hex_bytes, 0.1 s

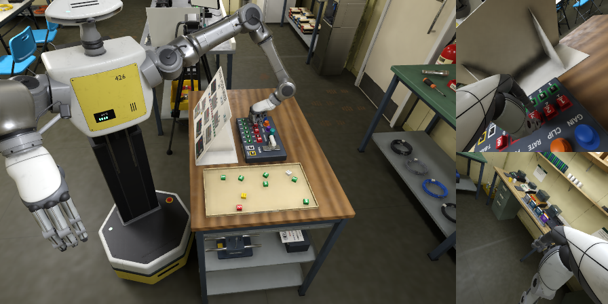R -299 476 312, 0 100 0, 57 0 -82, 104, tips 9 -10 133, 25 112 135, 7 113 135, -11 113 131. L 163 832 1088, -4 100 0, 99 4 13, 4, tips 16 -37 134, 17 -66 135, 7 -49 68, -11 -47 60. Base. Camera 899, 2 69 73, 100 -3 0

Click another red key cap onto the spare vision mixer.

8008008008008008000008008008008008008008008008008008008007FB7FC81C800800800FFF800800800800800800800800800800800800800800800
